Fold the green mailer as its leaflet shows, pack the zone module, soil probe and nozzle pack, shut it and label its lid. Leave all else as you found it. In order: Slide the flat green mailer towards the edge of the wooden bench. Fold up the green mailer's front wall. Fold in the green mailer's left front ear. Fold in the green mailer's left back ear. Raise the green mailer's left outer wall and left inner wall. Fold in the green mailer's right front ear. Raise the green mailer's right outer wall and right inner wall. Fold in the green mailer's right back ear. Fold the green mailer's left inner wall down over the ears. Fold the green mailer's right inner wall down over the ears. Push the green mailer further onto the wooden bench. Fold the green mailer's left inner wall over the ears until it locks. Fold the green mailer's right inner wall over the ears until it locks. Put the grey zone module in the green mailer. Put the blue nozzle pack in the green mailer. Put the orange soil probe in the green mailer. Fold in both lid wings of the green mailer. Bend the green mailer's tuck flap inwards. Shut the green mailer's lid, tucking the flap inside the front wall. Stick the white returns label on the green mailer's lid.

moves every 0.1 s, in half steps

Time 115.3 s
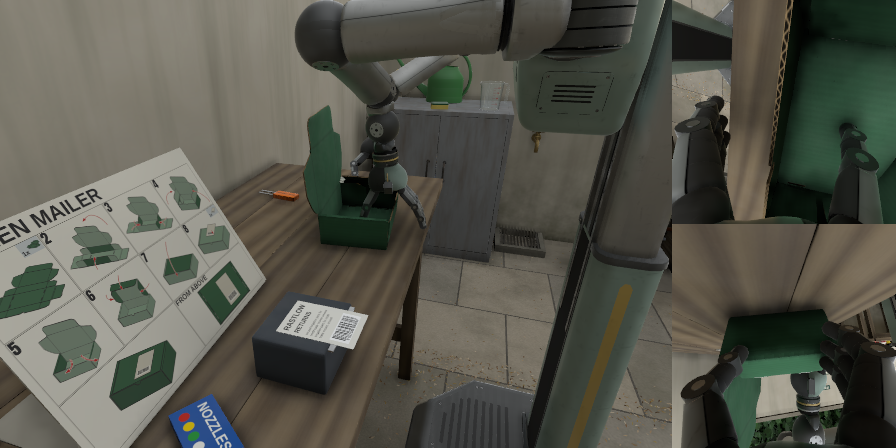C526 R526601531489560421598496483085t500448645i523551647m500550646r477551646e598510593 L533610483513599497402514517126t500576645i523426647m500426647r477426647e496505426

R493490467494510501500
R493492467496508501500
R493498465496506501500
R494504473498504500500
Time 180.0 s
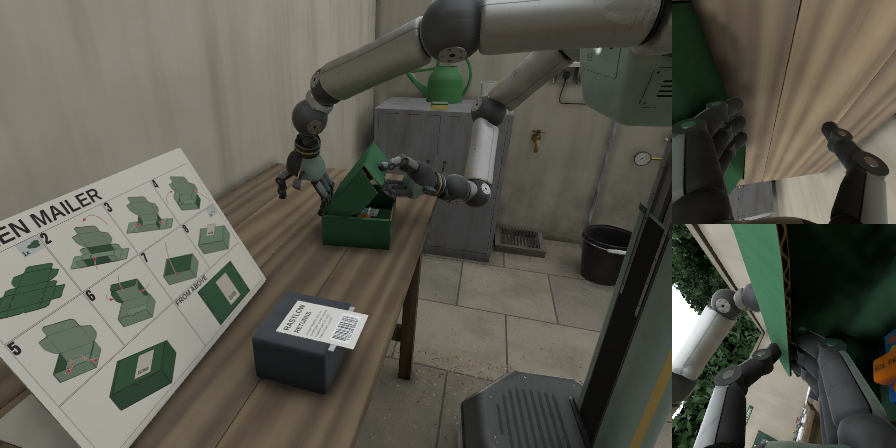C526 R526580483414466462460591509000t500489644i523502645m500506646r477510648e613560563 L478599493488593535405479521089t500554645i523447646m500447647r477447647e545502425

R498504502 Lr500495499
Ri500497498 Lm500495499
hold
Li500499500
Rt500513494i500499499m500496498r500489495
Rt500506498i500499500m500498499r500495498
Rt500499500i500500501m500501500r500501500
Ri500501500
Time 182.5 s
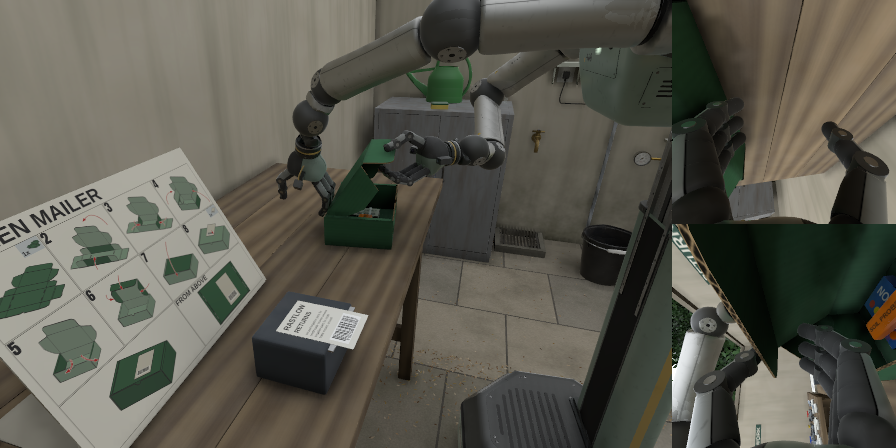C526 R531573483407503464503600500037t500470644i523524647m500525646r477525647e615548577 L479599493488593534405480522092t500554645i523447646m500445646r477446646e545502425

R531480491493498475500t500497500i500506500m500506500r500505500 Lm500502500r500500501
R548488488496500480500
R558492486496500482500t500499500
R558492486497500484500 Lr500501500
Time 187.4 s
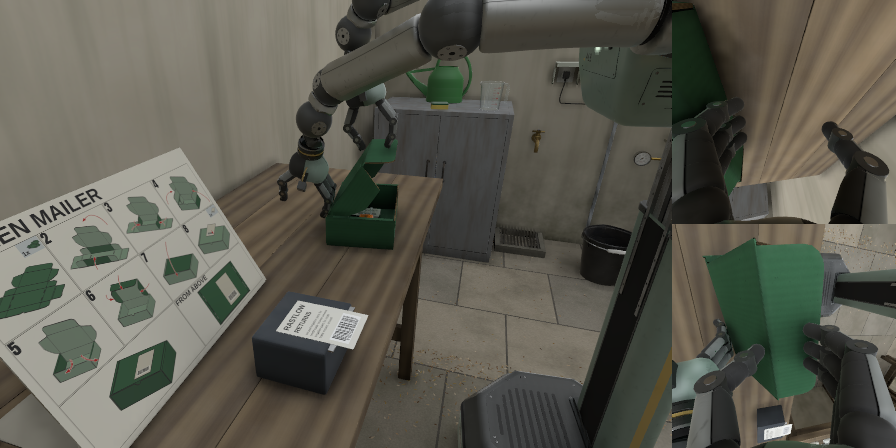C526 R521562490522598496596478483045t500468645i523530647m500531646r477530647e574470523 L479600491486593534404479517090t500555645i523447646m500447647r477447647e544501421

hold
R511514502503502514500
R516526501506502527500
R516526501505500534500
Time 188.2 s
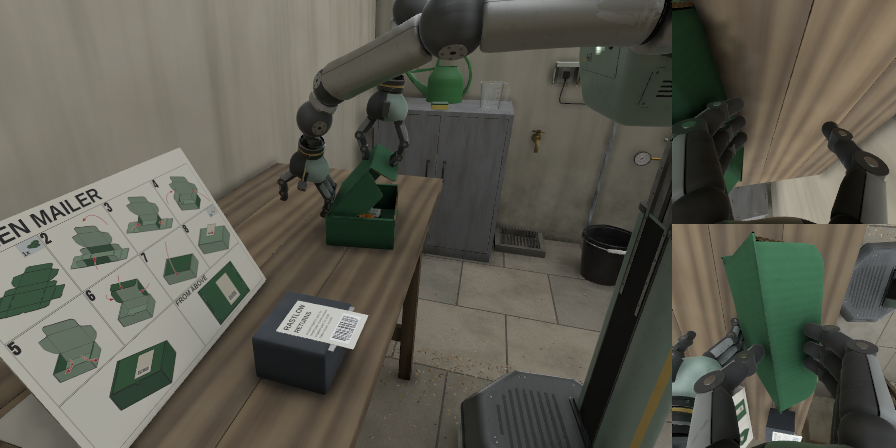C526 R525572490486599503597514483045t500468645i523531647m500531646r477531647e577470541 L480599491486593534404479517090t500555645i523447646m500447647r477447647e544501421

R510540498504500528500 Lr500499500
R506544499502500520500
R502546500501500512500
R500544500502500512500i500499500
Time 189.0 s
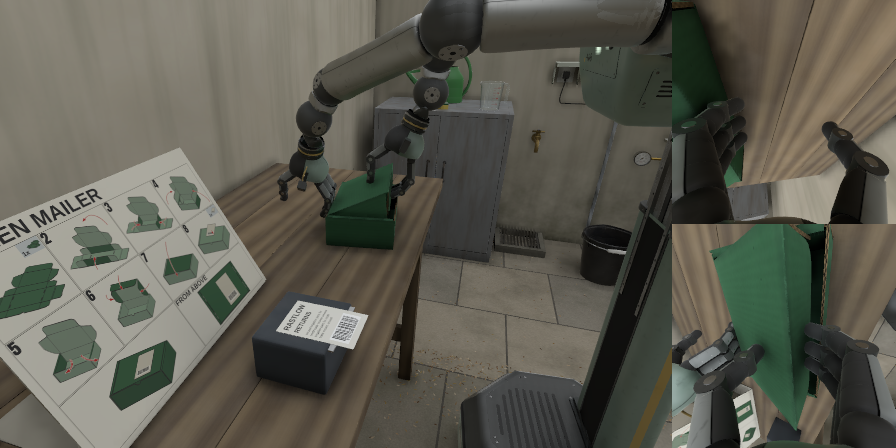C526 R528589489459591507589542484047t500467645i523531647m500531646r477532647e574480541 L480599491486593534404479517089t500555645i523448647m500448647r477448647e545501421

R516522499499500496500m500498501
R510514498499500494500m500499500e497508497 Lm500499500
Rt500507499m500497499r500497499e499498494 Li500499500
Rt500509499i500497499 Lm500498500
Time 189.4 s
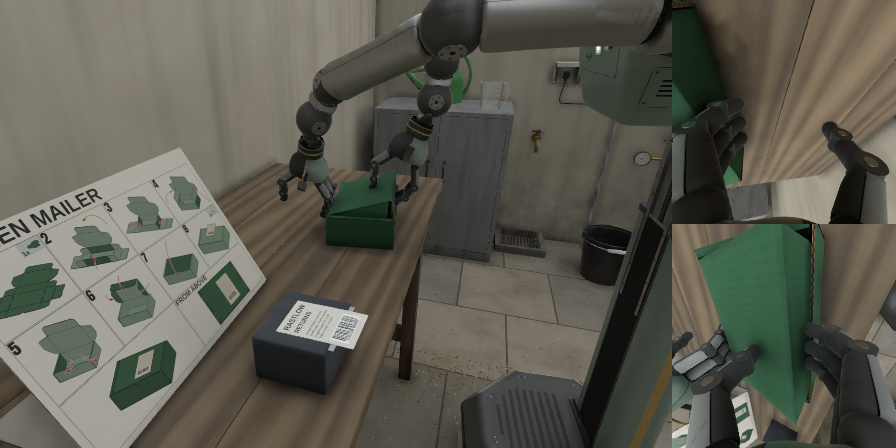C526 R530592489460591507590540484051t500464645i523532647m500532647r477532647e574481541 L480600491486593534404479517089t500555645i523447647m500448647r477448646e545501421

Lr500497500
R502500500501500496500
R500496500499500484500
R498494500496500470500
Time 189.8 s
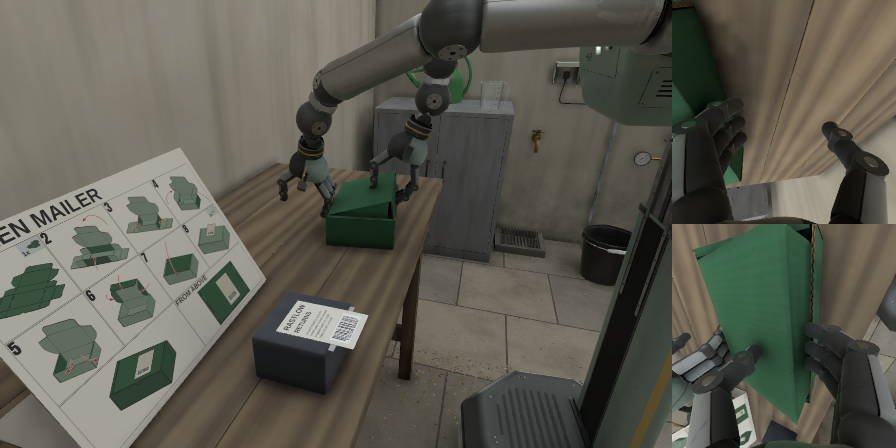C526 R530592489464593507592536483049t500465645i523532647m500532646r477532647e574480541 L480600491486593534404479517090t500555645i523447647m500447647r477447646e545501421

R497494503494498462500
R498494502494498462500 Lr500498500
R500498500494500462500i500497500m500497500r500496500
R502502500494500462500t500506499i500496500
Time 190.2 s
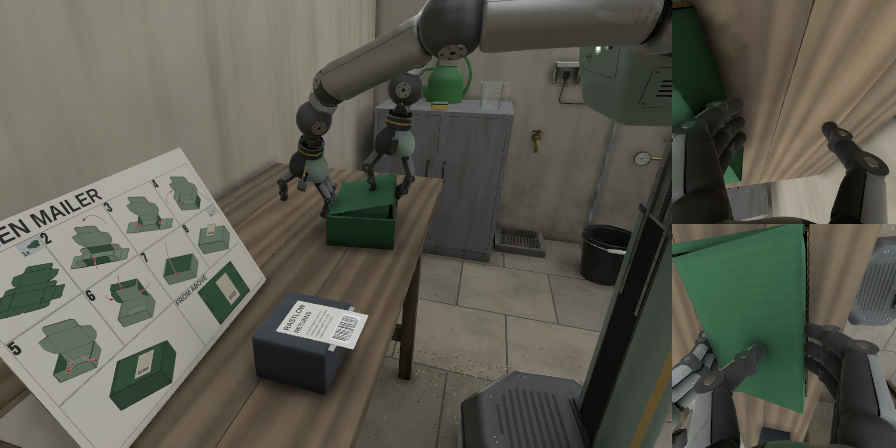C526 R529591489490599502598510482045t500468645i523531646m500531646r477531646e574481540 L480600491486593534404479517090t500555645i523447647m500447647r477446647e545501421

R502506502494500464500t500507499m500496500r500496500 Lm500500501
R504510501493500465500t500506499m500497500 Lm500501500
R504514499493500469500t500504499 Lr500499500
R504516499495500475500t500497500i500502500m500502500r500502500
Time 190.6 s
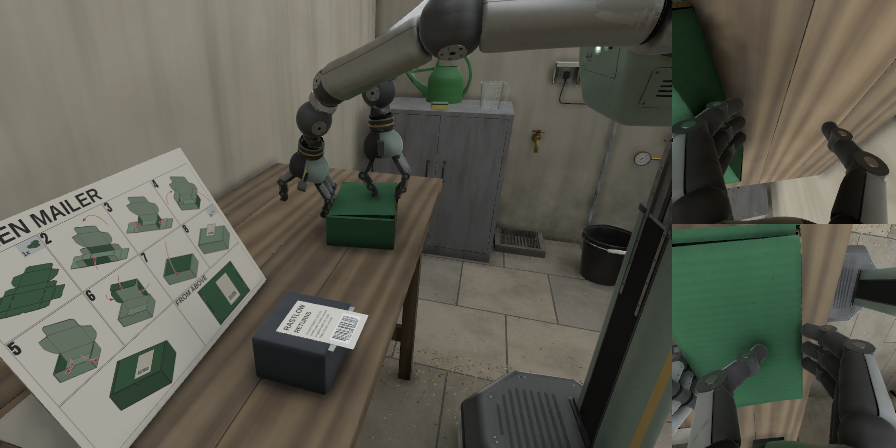C526 R529593489514599498597486482039t500471644i523528646m500528646r477528647e571486534 L480600491486593534404479517089t500554645i523447647m500447647r477446647e545501421

R506512499497500484500t500496501
Rt500495501 Lm500499500
hold
Rt500495501 Lr500501500
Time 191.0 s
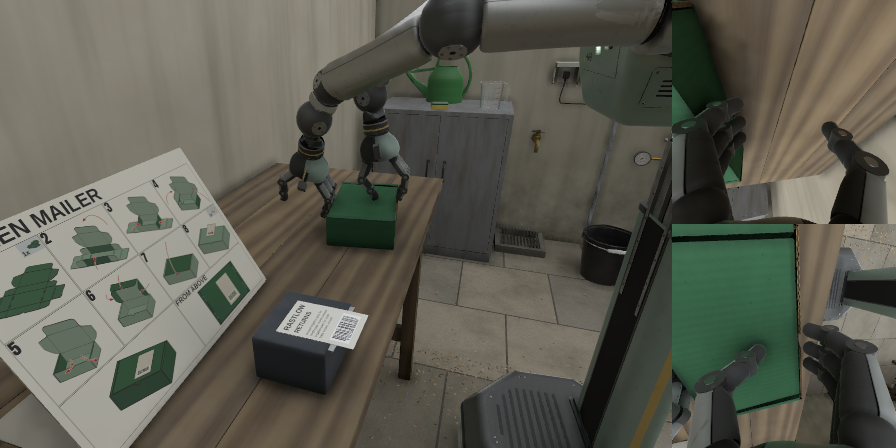C526 R530594489519598496596480482043t500469644i523530646m500530646r477530647e571488531 L480599491486593534404479517089t500554645i523447647m500447647r477446647e544501421

hold
R502498500500500500500
Rt500495502
hold
R502500502
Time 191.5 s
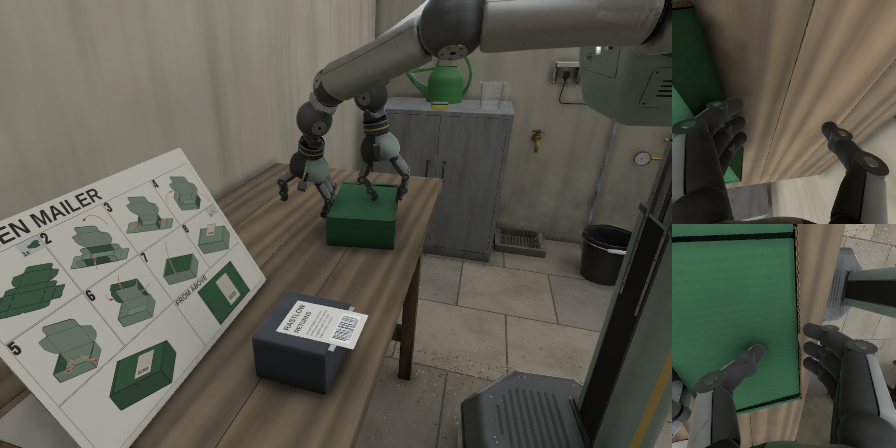C526 R530594489519598497596481482044t500468645i523530646m500530646r477530647e571488531 L480600491486593534404479517090t500554645i523447647m500447647r477447647e545501421

hold
Rt500495501
R504502501500500498500 L504498499
R504504501499498496500
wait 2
Rt500495500
hold
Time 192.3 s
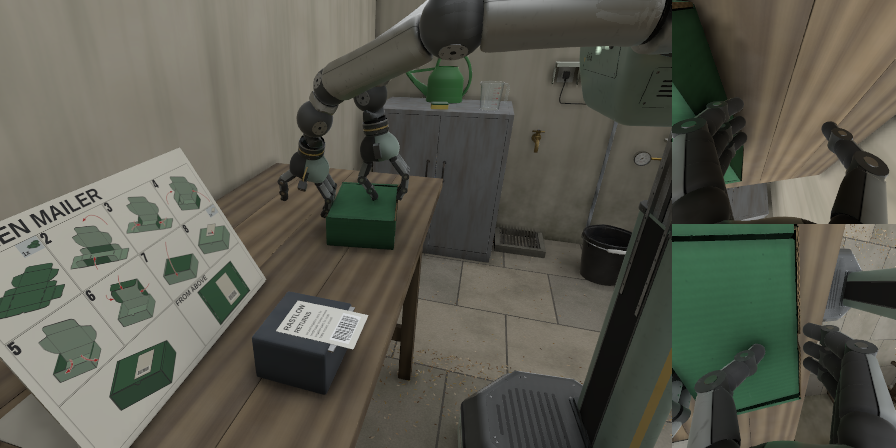C526 R530594489520598497597480483044t500468645i523530646m500530646r477530647e571488530 L480599491486593534404479517090t500554645i523447647m500447647r477447647e544501421

L504500501
L505500505
hold
Rt500494501 Li500501500
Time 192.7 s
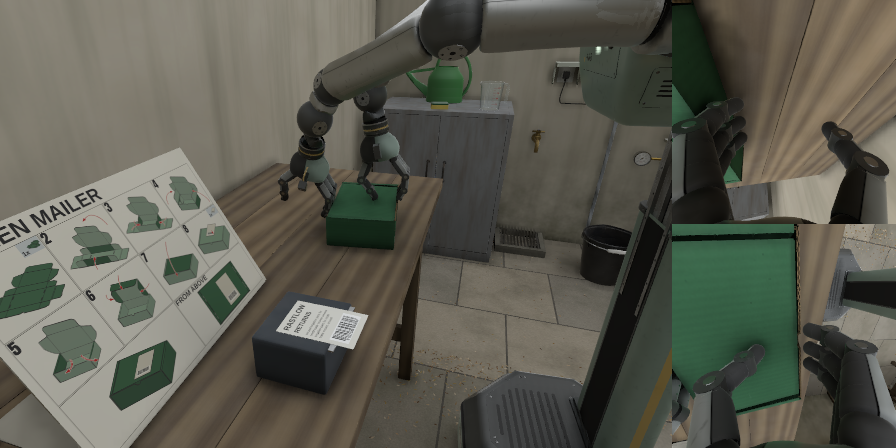C526 R530594489520598497596480483045t500468644i523530646m500530646r477530647e571488530 L480600492486593534404479517089t500555645i523447647m500447647r477448647e545501421

hold
hold
R502492502t500494502 L494468501
R503480503 L488440501500500500500i500499500r500498499
R501472506500500500500t500498501 L493428485500500502500r500499500
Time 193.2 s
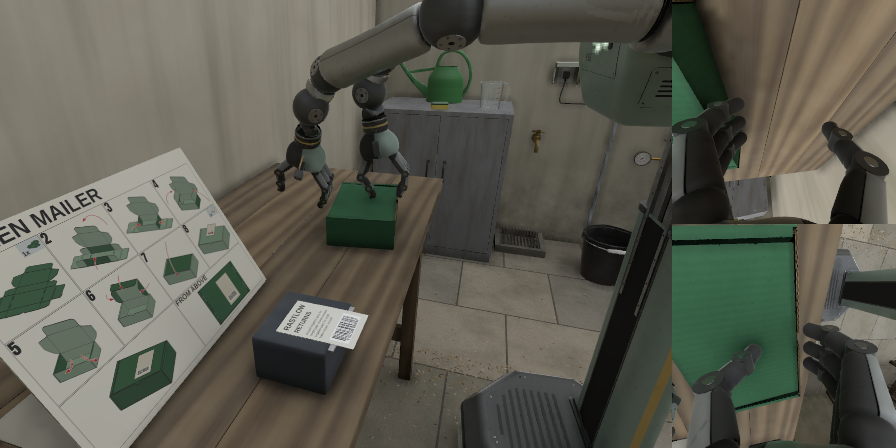C526 R529592489520598497596479483049t500464646i523530646m500530646r477530647e571487531 L478593492486593534404479517090t500555645i523448647m500447647r477447647e545498421

R501472506t500500499i500503500m500503500r500503500 L509440463499500504500t500498500i500502500m500501500r500501500
R498474509500500502500t500498499i500507500m500507500r500507500 L521460434498500509500t500495500i500506500m500505500r500506500
R493480514501500504500t500494499i500510500m500510500r500510500 L530480412498500511500t500491500i500509500m500508500r500509500
R489484517501500506500t500491500i500511500m500511500r500511500 L533494403499500513500t500489500i500510500m500511500r500511500
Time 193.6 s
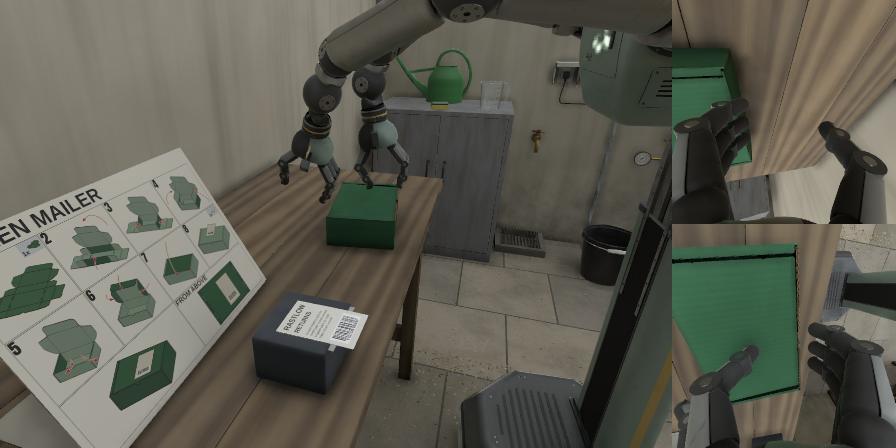C526 R528587492518598497597482483060t500460645i523537647m500538647r477537647e572484533 L482584476479592533406472518079t500549645i523454647m500453647r477453646e543488403

R488486521499500506500t500489500i500512500m500511500r500512500 L532498401499502513500i500511500m500511500r500511500
R487488525499500506500t500490500i500510500m500510500r500510500 L534500401496502511500t500494500i500511500m500512500r500511500e520482404
R484490532501500506500i500507500r500507500 L534498401497500513500t500495500i500512500m500512500r500512500
R483492534502500508500 L534498401497500513500t500494500i500512500m500512500r500512500e532506401
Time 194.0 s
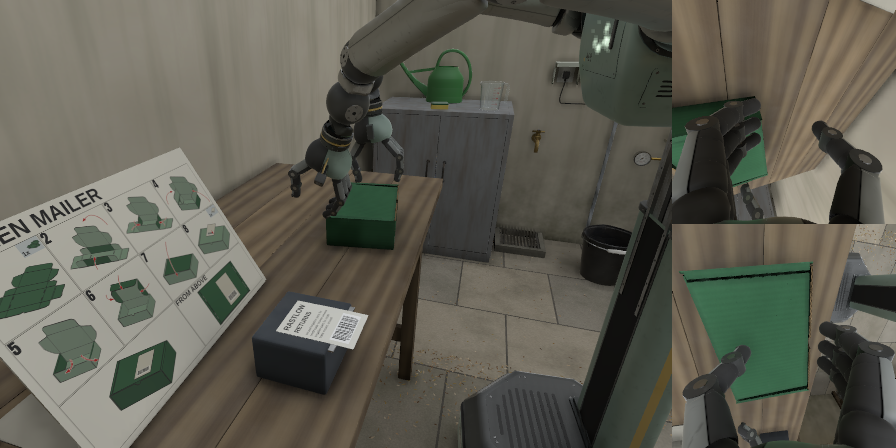C526 R524585498513599498598486483080t500451645i523548647m500548647r477548647e573482536 L488585454470590531409463519057t500542645i523467647m500467647r477467647e548484379

R481494535502502510500 L536498398497500513500t500491500i500512500m500512500r500512500e540514400
R481494535502502510500 L534498399497500513500t500489500i500505500m500505500r500505500e548520400
R481494535502500510500 L532498401497500513500t500488500i500505500m500505500r500505500e555528402
R479496537502500510500 L534500399497500513500t500488500i500503500m500504500r500504500e564522407
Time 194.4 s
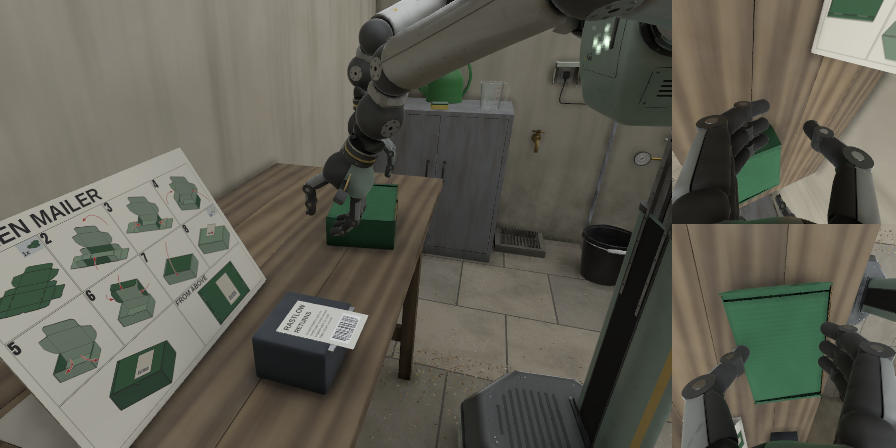C526 R519584504507600499598493482082t500450645i523549647m500549647r477549647e574480541 L494584434462588529413456519040t500532645i523475647m500475647r477475647e559488355

R481496535500500508500 L533498403497502513500t500494499i500505499m500505499r500505499
R481496537500500508500 L535498403497502513500t500499500i500501500m500501500r500501500
R481494537502500510500 L533498403497500515500t500498500i500501500m500501500r500501500e587534420
R481496537502500510500 L534500399497500515500t500493499i500503500m500503500r500502500
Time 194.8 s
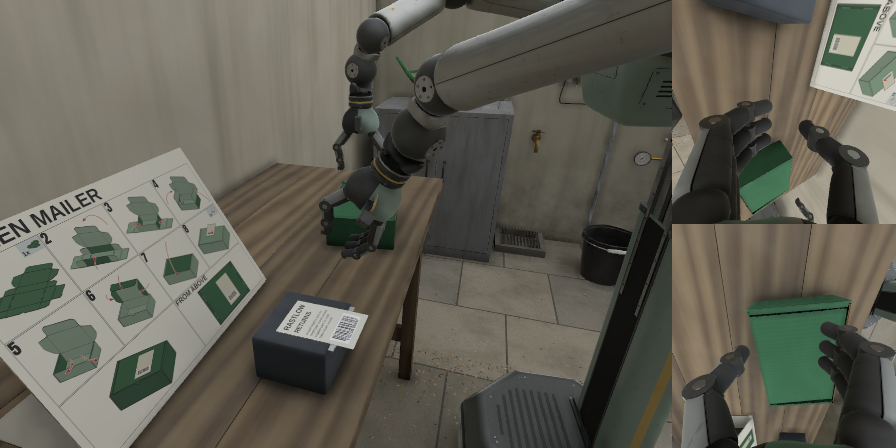C526 R515583512501600500598499482082t500450645i523549647m500549647r477549647e575480545 L500584412453584528418447521031t500527645i523478646m500478647r477478646e577494336

R479494537502500510500 L533500395497500515500t500485495i500507498m500507498r500507498
R481494535502500510500 L530500400497500515500t500499500i500499500m500499500r500499500
R481494535502500510500 L530500402497500515500r500498501
R479496537502500508500 L531500404497500517500i500496501m500496501
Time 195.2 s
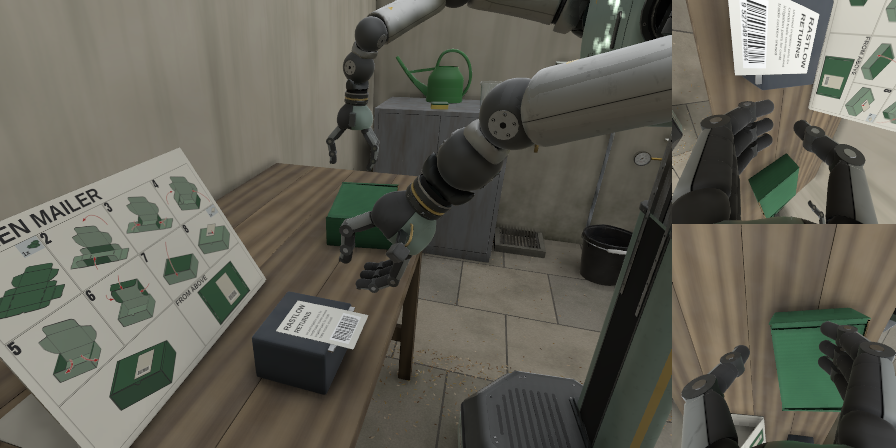C526 R509582521493600502598507482082t500450645i523549647m500549647r477549647e577479548 L507585386443578526426437522025t500522644i523479646m500479646r477479646e601500323

R479496537500500508500 L530502402495500517500
R481496537500500510500 L530500400495500515500e599522483
R483494534502500510500 L529500406497500515500e590524491
R490496521 L519500445e549514498
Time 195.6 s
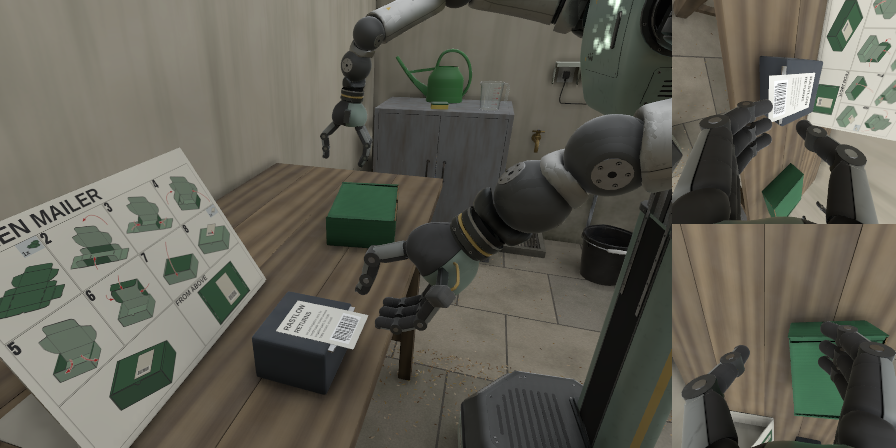C526 R504581528487599503598513482082t500450645i523549647m500549647r477549647e578479552 L513585364434571524433430524027t500523645i523478646m500478646r477478647e624505318

L509500484e508502500
R500500502 Le494496499
hold
hold
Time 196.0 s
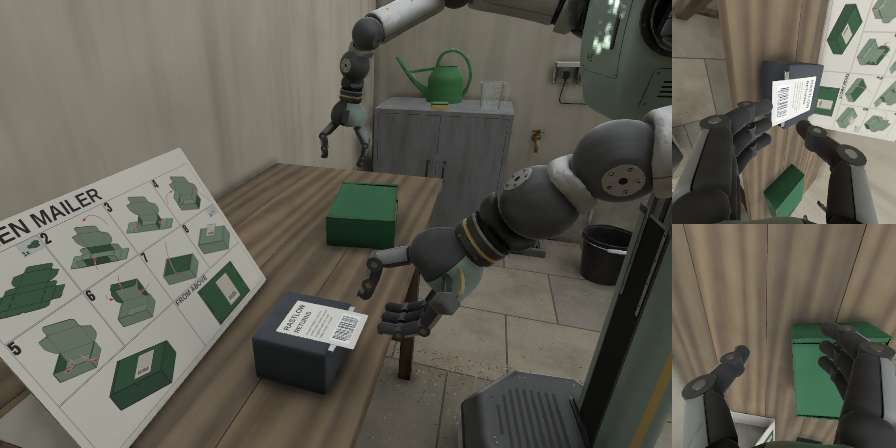C526 R504582528487599503598513482082t500450645i523549647m500549647r477549647e578479552 L513585364434571524433430524028t500523645i523478646m500478646r477478647e626505318

R504496501
hold
R502496502 L502496502
L500496502
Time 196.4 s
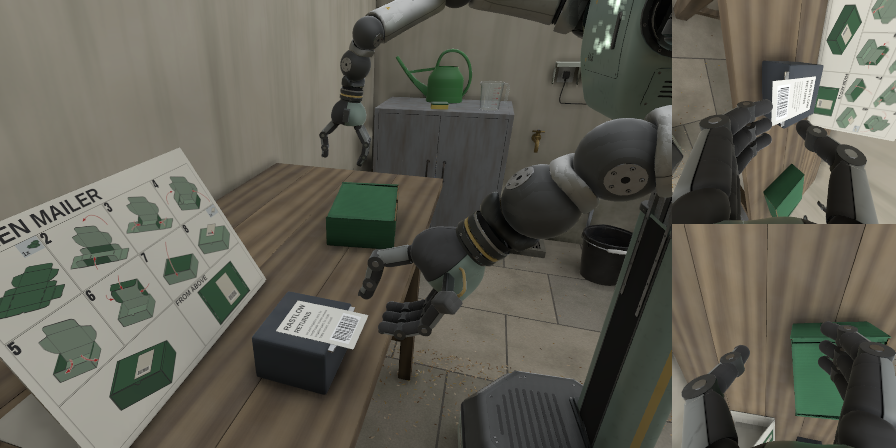C526 R504581528487599503598514482082t500450645i523549647m500549647r477549647e578479552 L513585364434571524433430524028t500523645i523478646m500478646r477478647e626505318

hold
hold
hold
L493518504
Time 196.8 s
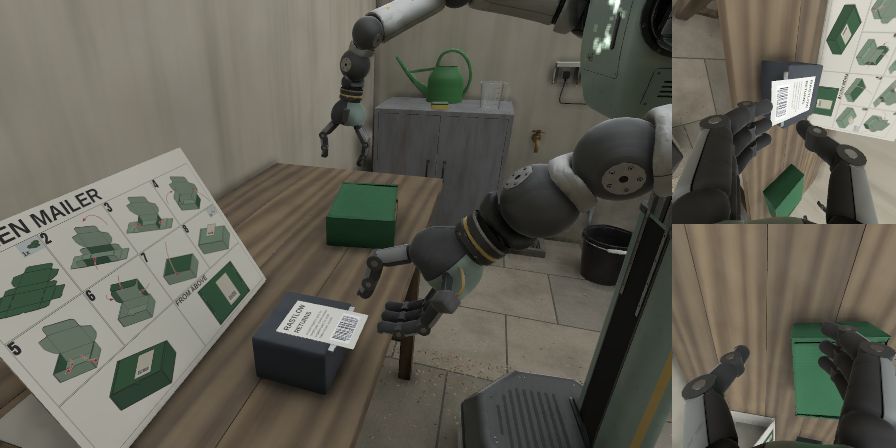C526 R504581528487599503598513483082t500450645i523549647m500549647r477549647e578479552 L512585364434571524433429524028t500523645i523478646m500478646r477478647e626505318

L482538504e446484503
L479544507498498502500e438482505
L479540507t500499500i500501500m500501500r500502500e442486506
L483528506r500501500
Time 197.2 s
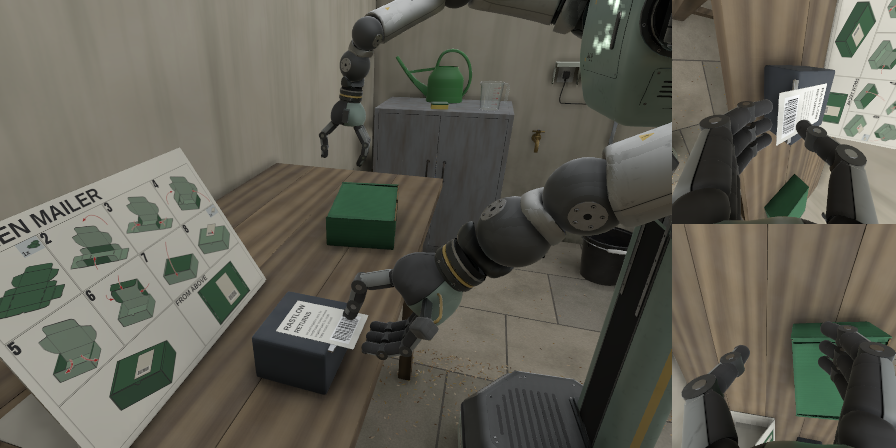C526 R504581528487599503598513482082t500450645i523549647m500549647r477549647e578479552 L507595365433571524433429524027t500523645i523479646m500479646r477479647e615502319

R505496503 L483514508500500500500t500497500r500502500
L484508510i500502500m500502500
L484502510i500501500m500501500r500502500
L491496506
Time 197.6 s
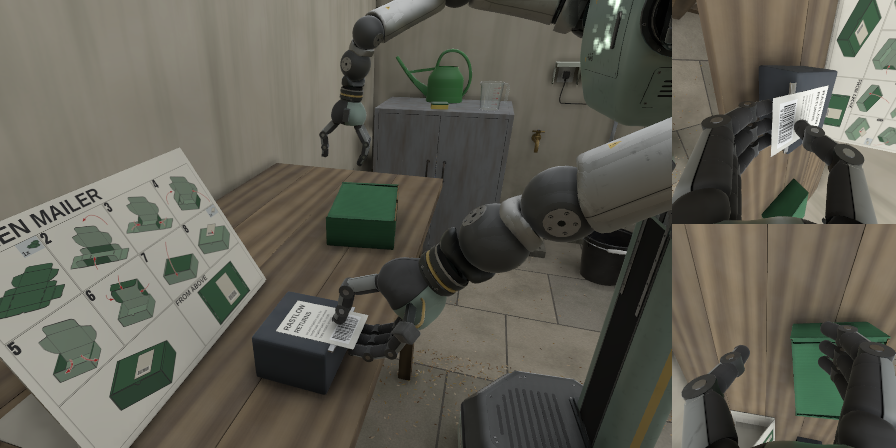C526 R504581528487599503598514482082t500450645i523549647m500549647r477549647e578479552 L503597367433571524433429524023t500521645i523480646m500480646r477481647e608502321

Lt500497500i500504500m500504500r500505500
L502492500t500496500r500505500
L504492499t500496500i500505500m500505500r500506500
Lt500496500i500505500m500505500r500506500
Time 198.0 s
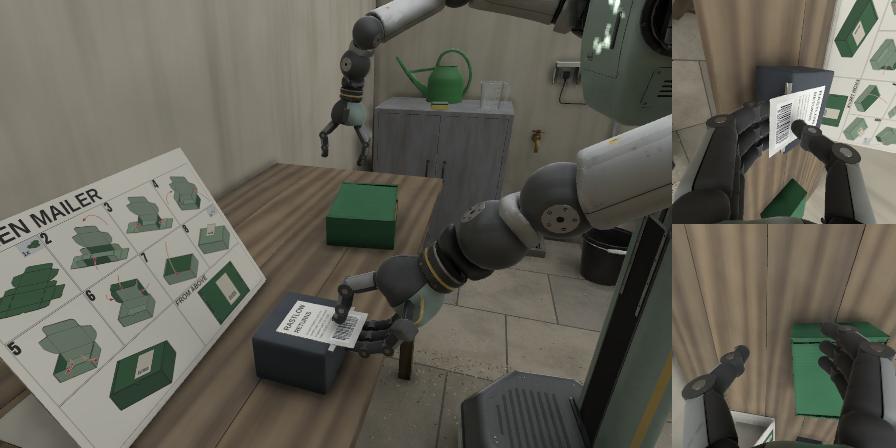C526 R504581528487599503598513483082t500450645i523549647m500549647r477549647e578479552 L503596366433571524433429524015t500517645i523484646m500484646r477486647e609502321

L506498501t500496500i500505500m500505500r500506500
Lt500496500i500505500m500505500r500506499
Lt500496500i500505500m500505500r500506499
L504498501t500496500i500505500m500505500r500505500
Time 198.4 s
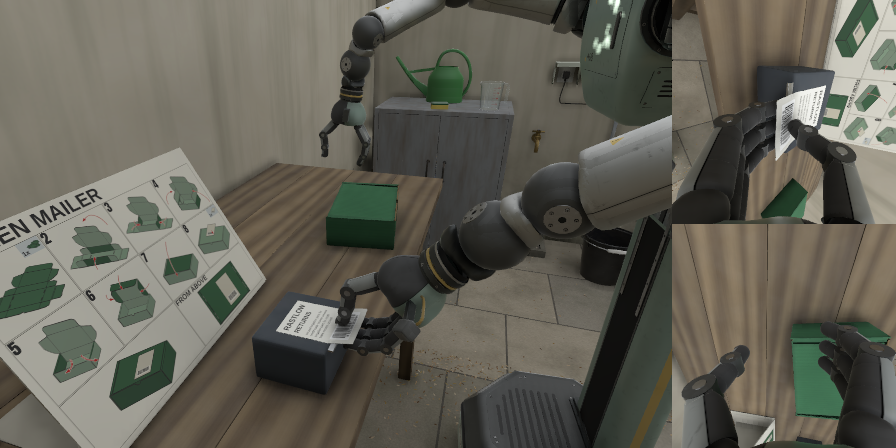C526 R504581528487599503598513482082t500450645i523549647m500549647r477549647e578479552 L504596366433571524433429524006t500513645i523489647m500489647r477492646e609502321

L506498501t500496500i500505500m500505500
Lt500496500i500505500m500505500
L502494502t500496500
L500484502t500498499i500500499m500501499r500501499
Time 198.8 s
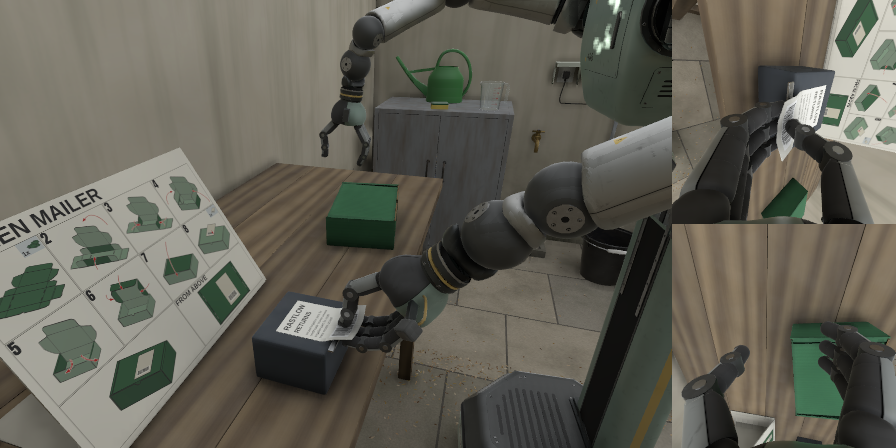C526 R504581528487599503598513482082t500450645i523549647m500549647r477549647e578479552 L504595366433571524433429524000t500510645i523495647m500493647r477495647e610502320

L499470504r500502499
L497460505t500497498i500501499m500503498r500503499
L495450505t500497499m500503499
L493442504i500502500
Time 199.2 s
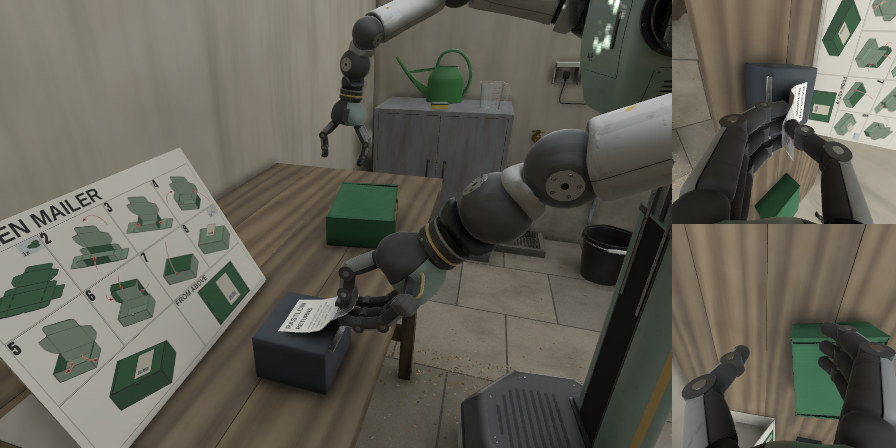C526 R504581528487599503598513482082t500450645i523549647m500549647r477549647e578479552 L503586367433571524433429524000t500509644i523495646m500494646r477498646e612501320

L489438504
L487436507
L487436507
L495458505
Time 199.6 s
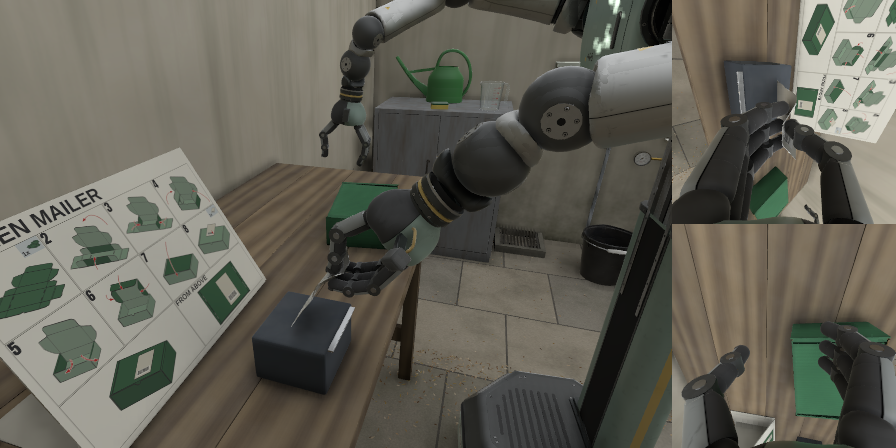C526 R504581528487599503598513482082t500450645i523549647m500549647r477549647e578479552 L500575368433571523433429524000t500509644i523496646m500493647r477498646e614501319

L500484502
hold
hold
hold
